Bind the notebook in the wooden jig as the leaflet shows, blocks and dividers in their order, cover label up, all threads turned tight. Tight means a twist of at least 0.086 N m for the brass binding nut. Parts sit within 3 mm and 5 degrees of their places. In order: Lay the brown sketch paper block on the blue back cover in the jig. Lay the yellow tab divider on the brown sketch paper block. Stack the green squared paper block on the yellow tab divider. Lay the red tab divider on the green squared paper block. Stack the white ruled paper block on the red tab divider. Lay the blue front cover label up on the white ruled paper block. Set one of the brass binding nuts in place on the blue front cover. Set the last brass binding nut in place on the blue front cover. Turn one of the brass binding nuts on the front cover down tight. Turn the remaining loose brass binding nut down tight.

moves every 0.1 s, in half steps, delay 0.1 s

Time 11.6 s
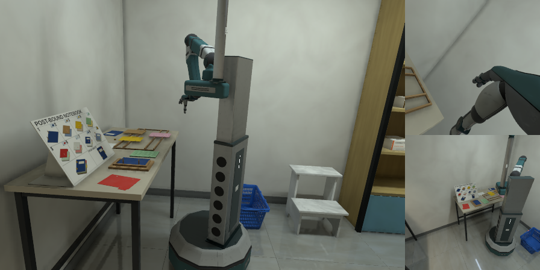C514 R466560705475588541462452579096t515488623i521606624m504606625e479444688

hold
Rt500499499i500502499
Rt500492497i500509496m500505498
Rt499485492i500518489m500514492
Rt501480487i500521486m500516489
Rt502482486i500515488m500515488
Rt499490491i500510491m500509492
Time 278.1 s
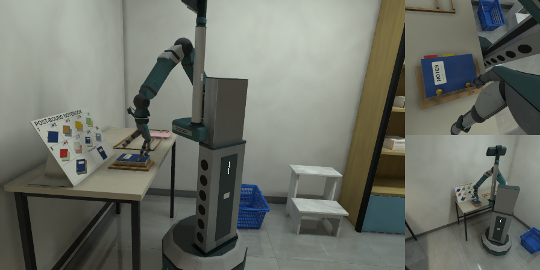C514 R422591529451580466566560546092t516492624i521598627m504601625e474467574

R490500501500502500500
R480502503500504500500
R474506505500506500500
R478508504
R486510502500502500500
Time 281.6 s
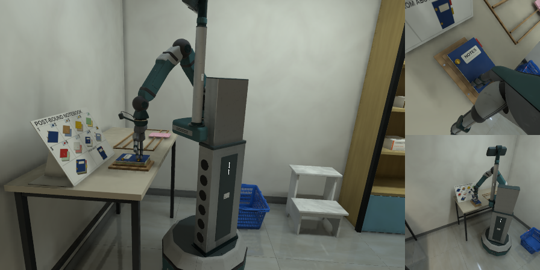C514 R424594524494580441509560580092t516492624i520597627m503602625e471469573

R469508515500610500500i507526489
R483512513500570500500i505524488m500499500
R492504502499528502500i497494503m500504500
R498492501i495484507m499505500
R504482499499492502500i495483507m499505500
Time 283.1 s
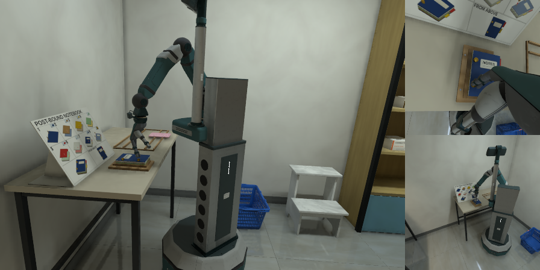C514 R433591530554580474428560534092t516492624i521598627m504601625e472466577

R504500530500386500500
R498500530500386500500
R493500527500386500500
R488500524500384500500
R481498520500382500500
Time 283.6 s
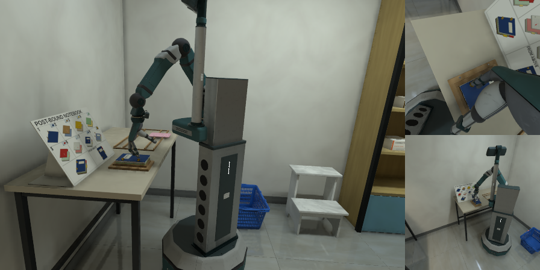C514 R432591540550580533433560456092t516492624i521598627m504601625e470467577

R478500516500382500500
R474500509500382500500
R474500503500380500500
R474500497500378500500
R475500490500378500500
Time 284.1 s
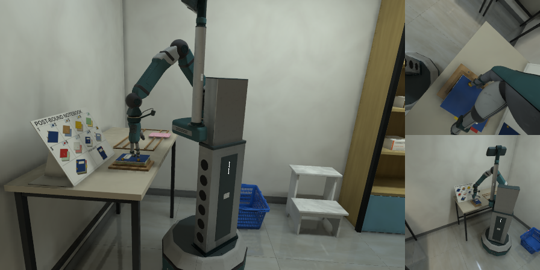C514 R424591543494580560507560420092t516492624i521598627m504601625e468469575

R477500483500378500500
R482500478500376500500
R489500476500376500500
R497500474500376500500
R503498474500376500500
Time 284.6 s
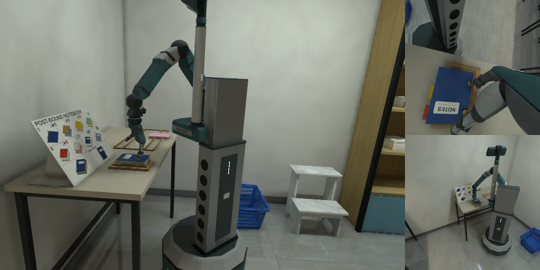C514 R418591536444580522574560470092t516492624i521598627m504601625e470469572

R510500475500376500500
R517500479500378500500
R519500485500386500500
R512498492500428500500
R505500496500472500500
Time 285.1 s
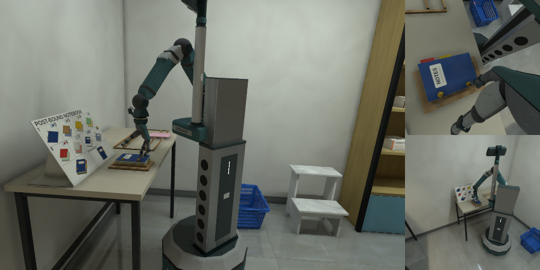C514 R421591529450580467566560544092t516492624i521598627m504601625e473467573

hold
hold
R490500503500504500500
R481502505
R477506506500504500500
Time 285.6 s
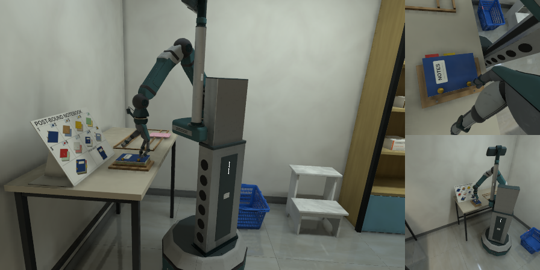C514 R420591529450580466566560545092t516492624i521598627m504601625e472468573

R479508506500506500500
R486510504
R494514502
R498514499
R498510501500508500500
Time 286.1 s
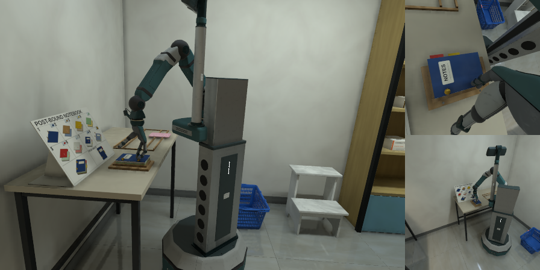C514 R416594530450580468567560543091t516492624i521597627m504600625e469470572

R494510510500548500500i500501499
R491510521499592502500i500502499m500502500
R493508529499616502500
R501506533499622502500i500510496m500503500
R506506531499624502500i500512496m500504501
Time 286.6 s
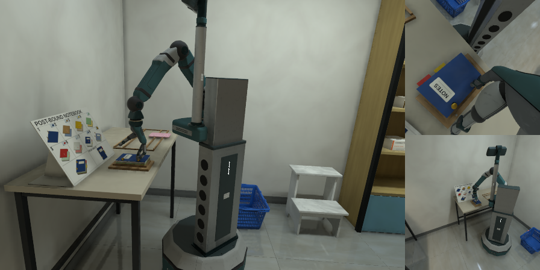C514 R415594537441580511579560486089t516492624i521594628m504599625e468471572

R514506529498624501500i500513495
R521506525500624500500i500514494m501504500
R529506521500622500500i501515493m501501500
R533506514500620500500i502516493
R535506507500620500500i502516494
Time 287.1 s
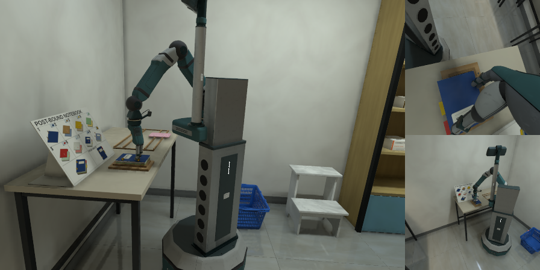C514 R422594544482580557523560423092t516492624i520596624m504602625e467470574

R534504497500620500500i502516496m501500500
R533504491500620500500i502517496
R531504483499618498500i503517496
R527504476501616498500i503517497
R521506471499616498500
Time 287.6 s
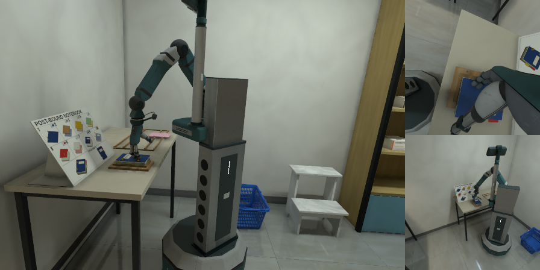C514 R432594542542580543445560442091t516492624i520596625m503601626e469469576

R514506467500616500500
R507506465500614500500i504518495
R501506465499614498500i505519495
R494506464500614500500i506520494m502501499
R489508466500614500500i506520494
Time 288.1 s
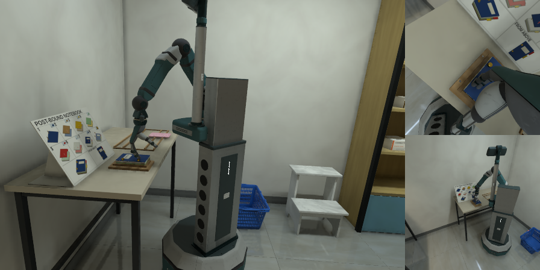C514 R435594532558580486422560518091t516492624i519596626m503601625e471467576

R479508468500614500500i506521493
R474508472500614500500i507521493m503500500
R471510479500614500500i507520492
R469510486500614500500i507519492
R467512494500616500500m499500500
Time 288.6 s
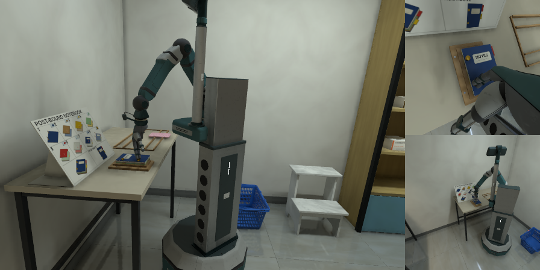C514 R428593525519580443475560576094t516492624i520602626m506602625e471468574

R467512501500616500500i507520491
R469512508498616501500m498500500
R471512514499610502500i507519491
R482512511499572502500i507517492
R494512508
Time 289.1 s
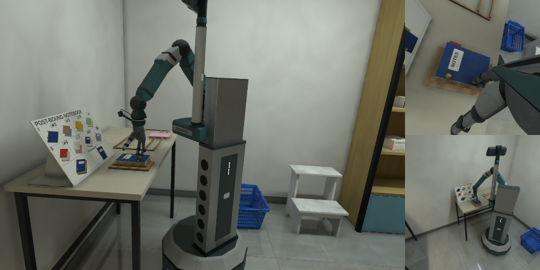C514 R419593526466580451546560566096t516492624i521605624m504601625e470469572

R500502508498504501500
R504490507498492501500
R512484497499452502500i499500500
R524488489498410501500i495491504
R528494490498388501500i495489504
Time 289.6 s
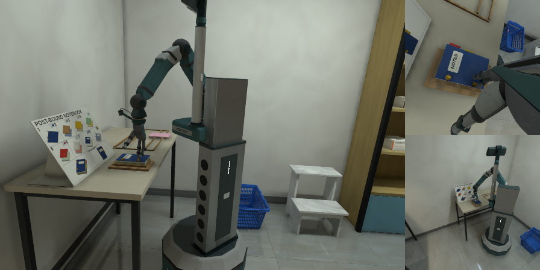C514 R422591526481580443525560576096t516492624i524611622m504601625e472468574

R528498496500382500500i497492503
R528500505500384500500i499494502
R527500507500386500500
R525500514500386500500
R522500519500386500500
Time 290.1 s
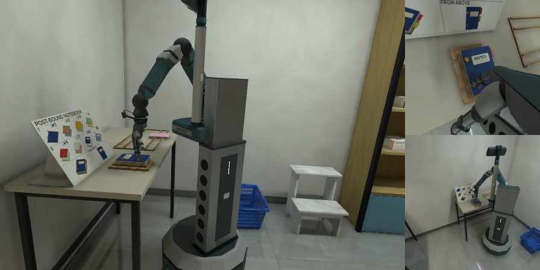C514 R431591527540580455448560560094t516492624i521601626m504601625e472466576

R517500524500386500500
R511500526500386500500
R503500528500386500500
R500500529500384500500
R491500527500384500500
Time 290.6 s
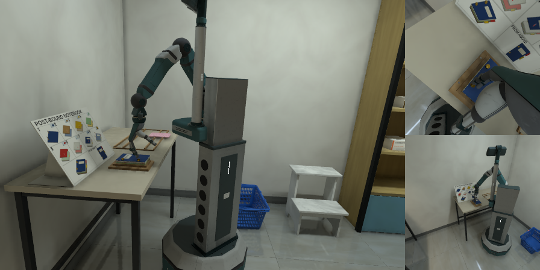C514 R434591536559580511421560486094t516492624i521601626m504601625e471467577

R486500525500384500500
R481500520500384500500
R478500516500382500500
R474500511500382500500
R472500505500380500500
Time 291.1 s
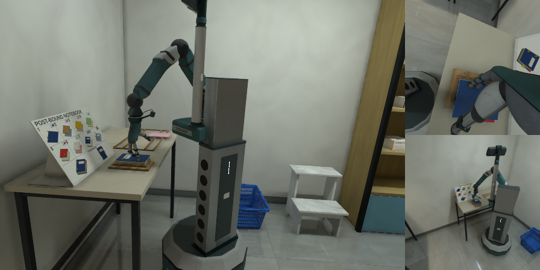C514 R427591543520580557473560425094t516492624i521601626m504601625e469469576

R474500497500378500500
R475500490500378500500
R479500483500378500500
R482500478500378500500
R489500476500376500500
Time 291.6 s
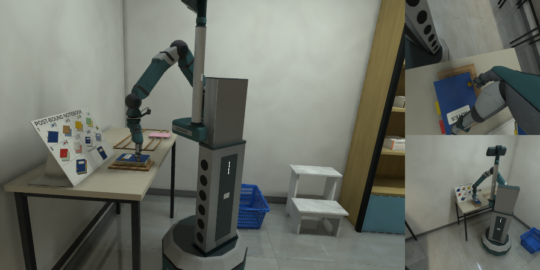C514 R419591539459580544554560441094t516492624i521601626m504601625e469470573

R497500474500376500500
R503498474500376500500
R510498475500376500500
R515500479500378500500
R519500485500388500500
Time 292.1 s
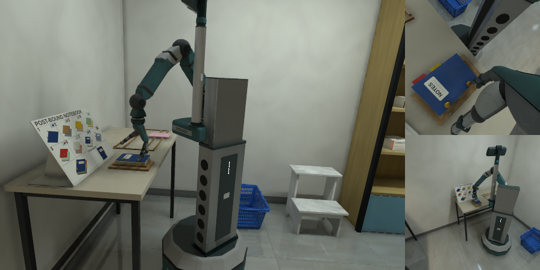C514 R419591530442580483577560522094t516492624i521601626m504601625e472468573

R514500490500428500500
R505500496500472500500
hold
R500500500500500500500
R501500502
R491500505500502500500
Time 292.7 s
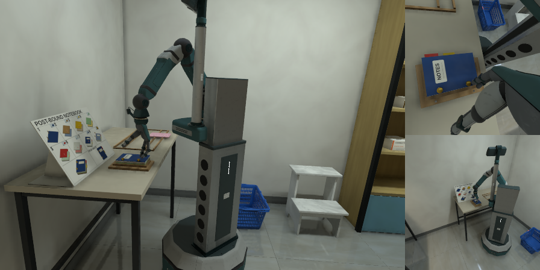C514 R421591528451580466565560546094t516492624i521601626m504601625e473467573

R481502507500504500500
R477506506500506500500
R479508506500506500500
R486510504
R494514502
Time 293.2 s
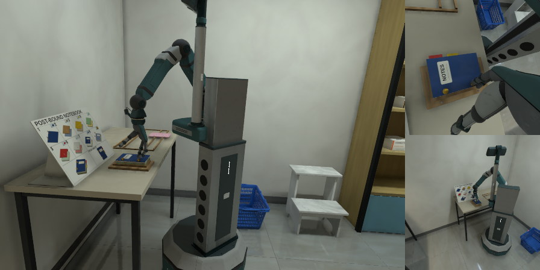C514 R417592530450580468567560543094t516492624i521601626m504601625e470469573

R498514499
R498512501500508500500i500501499
R492512510498548501500
R491510519499592502500
R493510527499616502500
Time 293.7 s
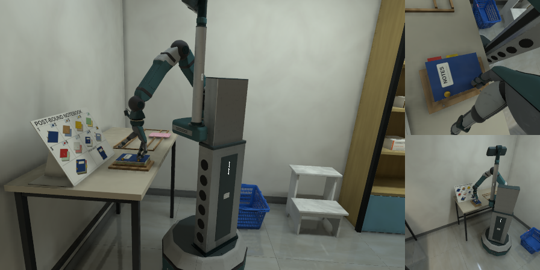C514 R416594532444581480576559528092t516492624i522599626m504600625e469470572

R500510529499622502500i499504499m501501501
R508508531499624502500
R514508529499624502500m501502501
R519508526499622502500i498507498
R524508520499622502500i498508498m501503500
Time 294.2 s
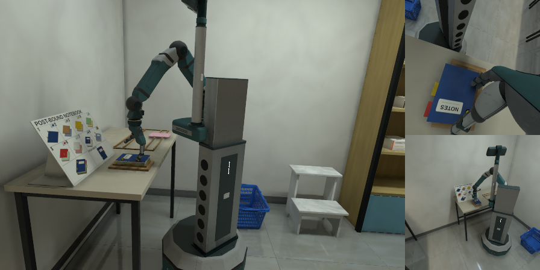C514 R418594542456580541560560447090t516492624i522596626m504599626e467471573

R528508513500622500500i498509498m501503500
R531506508500622500500i499510498
R533506499500622500500i500512497m501502500
R533506491500620500500i501515496
R531506485500618500500i502517495
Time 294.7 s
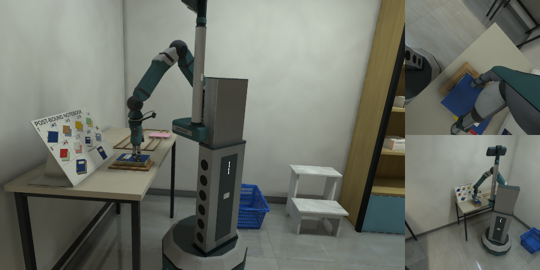C514 R428594544514580558481560422090t516492624i519594627m504602626e468469575

R527506478500618500500i502519495
R520506474501616498500i503520494
R514506469501616498500i503521493
R507506465500616500500i504522492m502501499
R500506463500614500500i505523492
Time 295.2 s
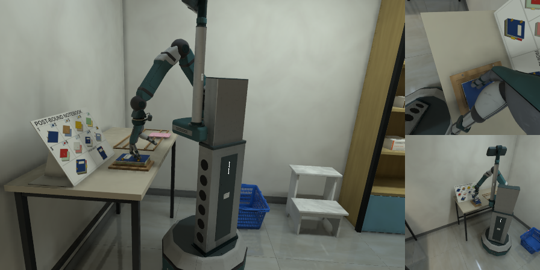C514 R435594538558580517423560478091t516492624i519594627m503602626e470468576

R492506463500614500500
R484506465500614500500i505524491m502501500
R478508471500614500500i506525490m503500500
R472508474500614500500i507526490
R468508480499614502500i507527489
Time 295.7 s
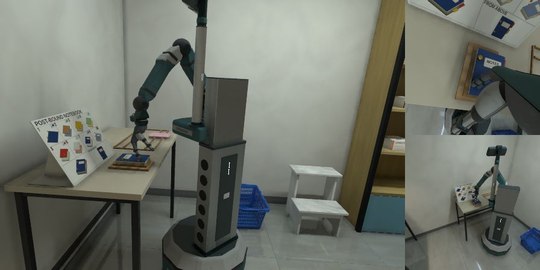C514 R433594528545580460442560554091t516492624i519595627m504602625e471468574

R463508487499614502500i507528488
R461508494499614502500i508529488
R461508502499616502500i508529487
R464508512498616501500i509529487m504499500
R472512518500610500500m500499501
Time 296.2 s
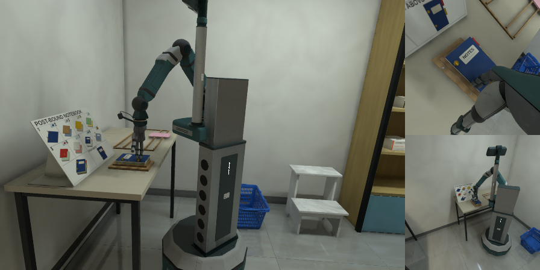C514 R422594525488580442517560578096t516492624i525613621m506600625e470469573

R481504507499572502500i497491504
R492502500i494481509m500505501
R499494498i494480509m499505500
R504484499498492501500i497491503m499505500
R512482497498452501500m499504500
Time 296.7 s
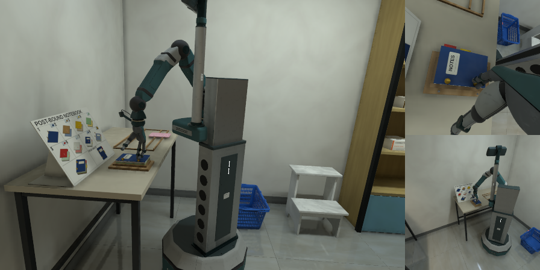C514 R419594527465580452547560565094t515492624i522601626m505601626e471469573

R521488492498410501500m499500500
R526494491500388500500i500503499m500498500
R528498495500384500500
R528500503500384500500
R527500509500384500500
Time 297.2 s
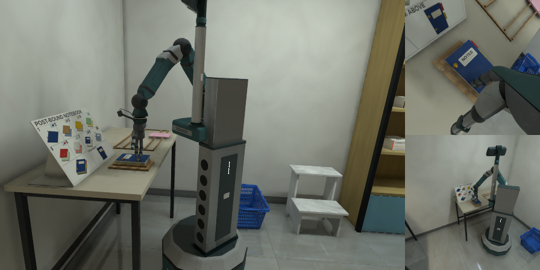C514 R426591525513580441484560578092t516492624i521598627m504601625e472467575

R525500516500386500500
R522500519500386500500
R517500524500386500500
R512500528500386500500
R504500530500386500500
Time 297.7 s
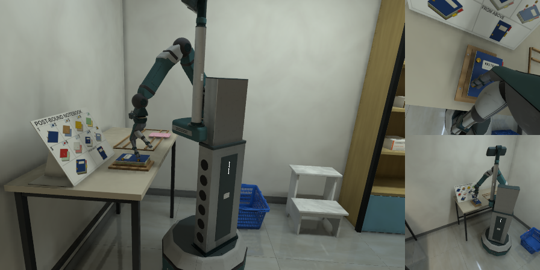C514 R434591531557580480425560527092t516492624i521598627m504601625e471466577

R497500528500386500500
R492500525500384500500
R488500524500384500500
R481500522500384500500
R478500516500382500500
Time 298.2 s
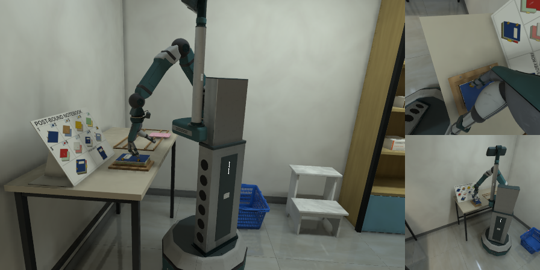C514 R432591540546580538439560449092t516492624i521598627m504601625e469468576

R474500509500382500500
R474500505500380500500
R472500497500378500500
R475500490500378500500
R479500483500378500500
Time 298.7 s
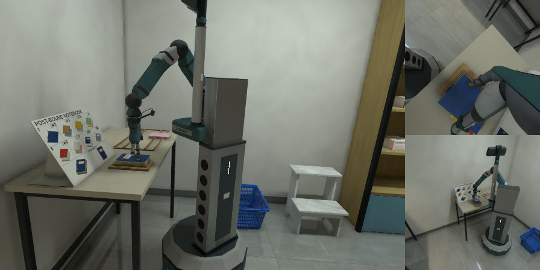C514 R422591542488580559516560422092t516492624i521598627m504601625e468470574

R482498480500376500500
R489500476500376500500
R497500474500376500500
R503500474500376500500
R508498475500378500500
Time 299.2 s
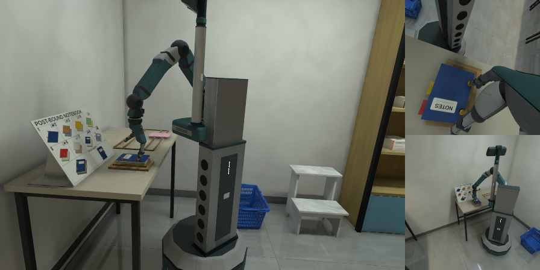C514 R418591535442580516577560479092t516492624i521598627m504601625e470469572

R517500479500378500500
R520500482500386500500
R514500490500426500500
hold
R500500500500496500500
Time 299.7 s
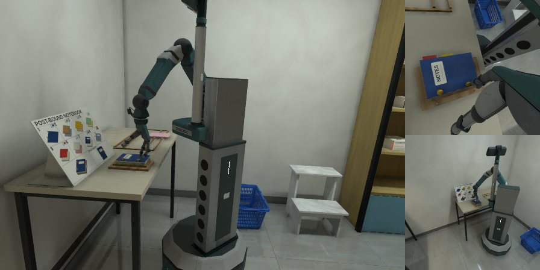C514 R421591529451580466566560546092t516492624i521598627m504601625e473467573

hold
R499500502
R490502503500502500500
R483502505500504500500
R479504506500506500500
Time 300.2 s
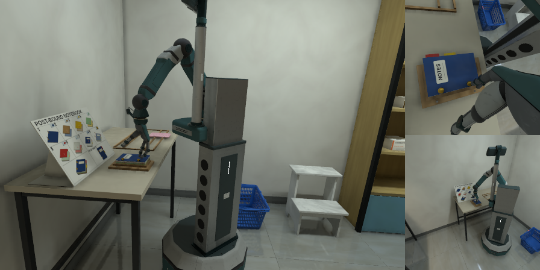C514 R419592529450580466566560545092t516492624i521598627m504601625e472468573

R479506506
R486512504500502500500
R494516502500502500500
R498514499
R498510501500508500500
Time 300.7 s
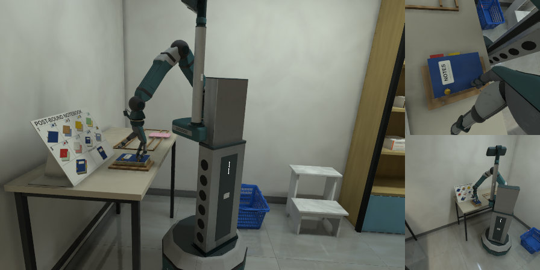C514 R416594530450580468567560543091t516492624i521597627m504600625e469470572

R494510510500548500500i500501499
R491508521499592502500i500502499m500502500
R493508529499616502500m501503500
R501506533499622502500i500510496
R509506533499624502500i500512496m501504500
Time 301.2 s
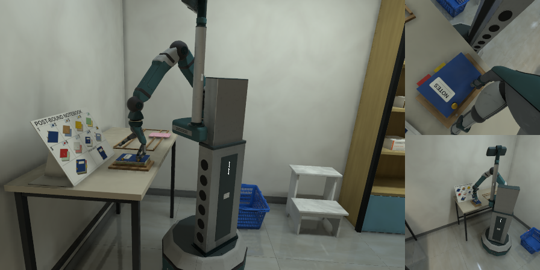C514 R415595537441580511579560486089t516492624i521594628m504599625e468471572

R514506529500624500500i500513495
R521506525500622500500i500514494m501504500
R526506520500622500500i501515494
R532506512500622500500i502516493
R535506507500622500500i502516494
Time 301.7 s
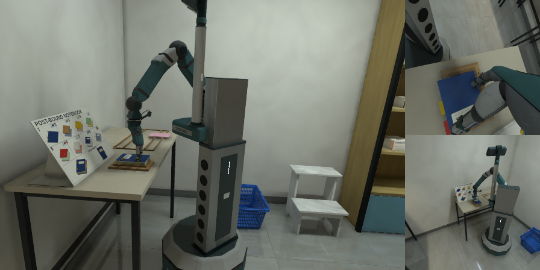C514 R422595544482580557523560424092t516492624i520596625m504602625e467470574

R534504497500620500500m500501500
R535504491500618500500i502517496
R531504483500618500500
R527506478499618498500i503517496
R520506474501616498500i503515497m501500500
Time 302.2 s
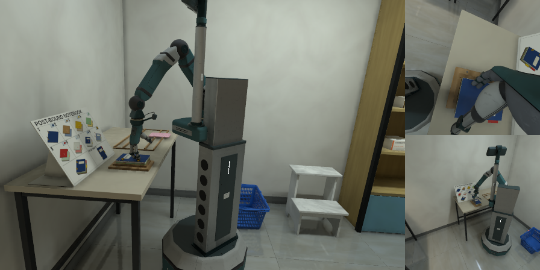C514 R432594542541581543444559442093t516492624i520598624m504602625e469468576

R514508469501616498500m501500500
R509508466501614498500i504514497
R505508465501614498500i504516496
R497508466501614498500i505516495
R491510467500614500500i506517495m502499500
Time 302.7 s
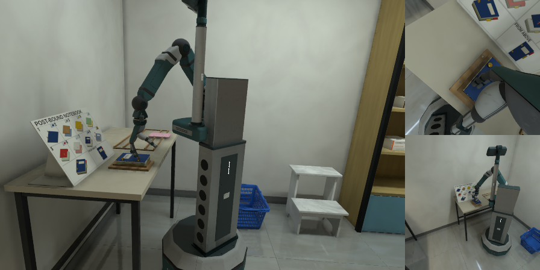C514 R435594532558580486422560518093t516492624i519597627m503603625e470468575

R481510470500614500500i506517494
R476510473500614500500i507518494
R471510477500612500500i507518493m502498500
R468510482500614500500i507519493
R464510489500614500500i508518493m503497500
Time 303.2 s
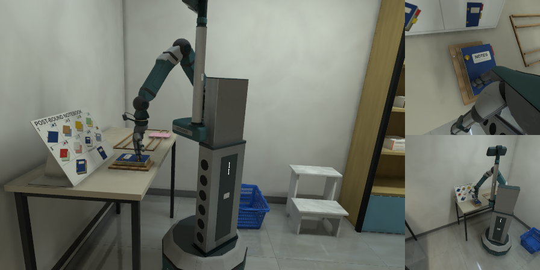C514 R428594525519580443476560576094t516492624i519599626m503603625e471468574

R462510498499614502500i508520492m503496500
R464510506499616502500i509521491
R468510511499610502500m503495500
R478512510499570502500i507517492
R492510508499528502500i507515493m499501500
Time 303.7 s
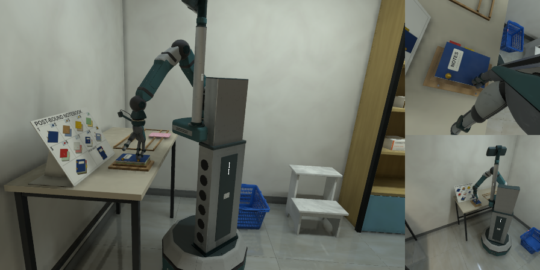C514 R419594526466581451546559566094t516492624i522604625m506599625e470470572

R500500506i506514493
R502482501497492503500i498496501
R514480496499452502500i494489504m499502500
R522488490498410501500i495489504
R526496491500386500500i497495501
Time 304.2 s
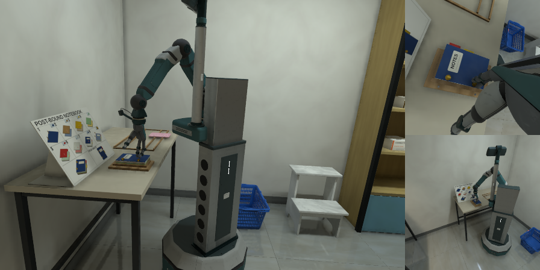C514 R421592526481580443525560576094t516492624i522601626m504601625e472468574

R530500496500382500500
R530500504500384500500
R527498509500386500500
R523498515500386500500
R522500519500386500500
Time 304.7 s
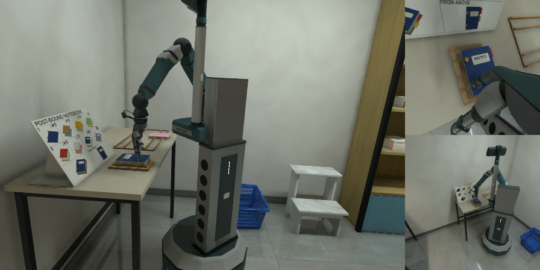C514 R431591527540580455447560560092t516492624i521597627m504601625e472467576

R516500522500386500500
R511500526500386500500
R503500528500386500500
R498500530500384500500
R493500527500384500500
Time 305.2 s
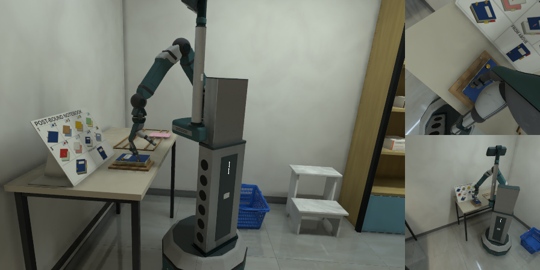C514 R434591536559580511421560486092t516492624i521597627m504601625e471467577

R488500524500384500500
R481500522500384500500
R478500516500384500500
R474500509500382500500
R472500503500380500500
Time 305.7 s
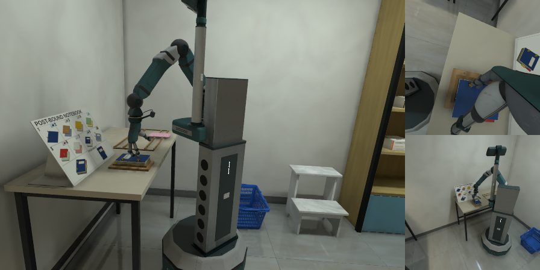C514 R427591543520580556473560425092t516492624i521597627m504601625e469469576

R472500497500378500500
R475500492500376500500
R479500483500378500500
R484500478500378500500
R489500476500376500500
